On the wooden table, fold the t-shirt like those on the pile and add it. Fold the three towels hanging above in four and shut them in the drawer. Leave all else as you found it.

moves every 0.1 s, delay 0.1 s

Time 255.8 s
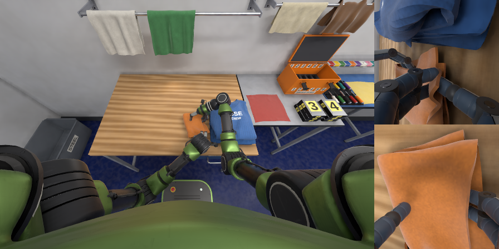C560 R514683367466594499593534515065t500458646i512540647m488541647e553647284 L525683336519560577500579438000t500505641i512494644m488493644e449654251 E500560

hold
R503497499
R507493500t500501500i500499500m500499501 L500499499501500499500
R511486503500500502500 L499498499502500496500
R513480506500500503500 L499496499502500492500
R513476509500500504500t500506500i500496500m500496500 L497494499503500490500
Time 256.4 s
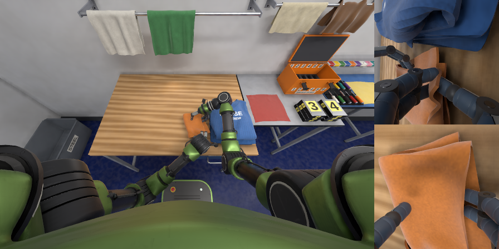C560 R516681367465594499593534515064t500459646i512540647m488540647e553647284 L526682336521559578502579439000t500505641i512494644m488493644e449654250 E500560

R513474511500500504500t500502500i500498500m500497500 L497491499503500489500
R512473513501500505500t500509498i500493499m500493499 L496489499504500488500
R513473513501500504500t500501500i500499500m500499500 L496487499503500488500
R513474514502500504500t500499500 L494485499502500486500i500520489
R515475514503500503500t500498500i500500501m500500501 L492484498501500484500
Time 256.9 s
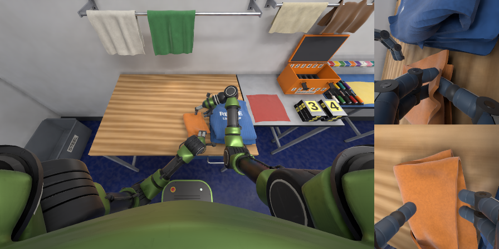C560 R521671372460592500591540515053t500465645i512535646m488536646e556644289 L525679336529552580514580442000t500504641i512494644m488493644e444655246 E500560

R516477515504500503500t500499500m500499500 L490483498501500483500
R517478515504501503500i500499500m500499500 L489482498501500483500
R517479516504501503500t500506499i500496499m500496499 L488481498501500484500
R518479516503500503500t500502501i500498500m500498500 L487480499501500485500
R518479516503500503500t500508499i500493499m500493499 L486480498500500486500
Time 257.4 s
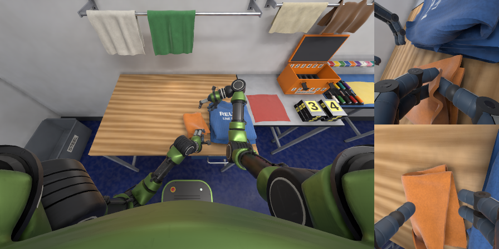C560 R527663379456590504589543516051t500466645i512534646m488534646e559641295 L521672336539544580531576443000t500504641i512495644m488493644e437654240 E500560

R518480516503500502500t500499500i500499500m500499500 L487480499500500486500
R516483514503500502500t500499500i500501500 L488482498500500488500
R513486511 L490486499501500491500
R508491506502500501500 L494491498
L497495499501500497500
